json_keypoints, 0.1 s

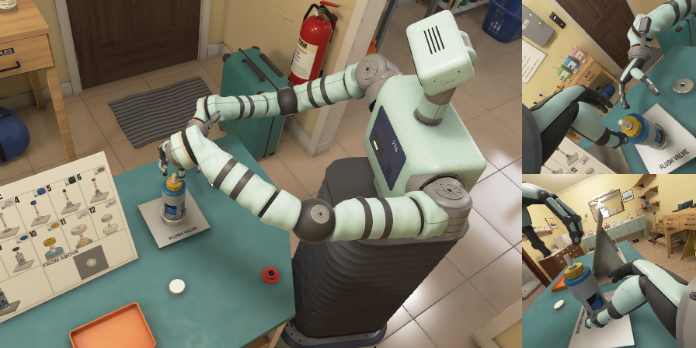R 605 -72 128, -3 91 -41, 100 3 -1, 74, tips 12 -4 105, 18 83 106, 3 82 105. L 628 -1 221, 0 0 -100, -42 91 0, 50, tips 12 -8 105, 18 -71 106, 3 -71 105. Base. Camera 667 738 1105, -21 -61 -76, -98 16 15
{"right": {"points": [608.9, -180.8, 177.5, 557.9, -73.2, 128.2, 652.0, -70.2, 127.3], "thumb": [12.2, -4.0, 104.7], "index": [17.7, 83.1, 105.7], "middle": [3.3, 82.4, 105.3]}, "left": {"points": [628.0, -1.3, 340.6, 613.6, 31.1, 220.8, 642.9, -32.7, 220.5], "thumb": [12.3, -8.0, 104.8], "index": [18.0, -71.0, 105.6], "middle": [3.3, -70.5, 105.4]}, "base": [0.0, 0.0, 0.000]}

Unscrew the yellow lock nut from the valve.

{"right": {"points": [624.4, -178.8, 171.0, 573.4, -66.0, 135.5, 667.0, -62.5, 135.6], "middle": [3.3, 82.9, 105.3]}, "left": {"points": [627.9, -1.1, 340.6, 613.5, 31.4, 220.7, 642.8, -32.5, 220.5], "thumb": [12.2, -8.3, 104.8], "index": [18.0, -70.8, 105.6], "middle": [3.3, -70.7, 105.4]}}
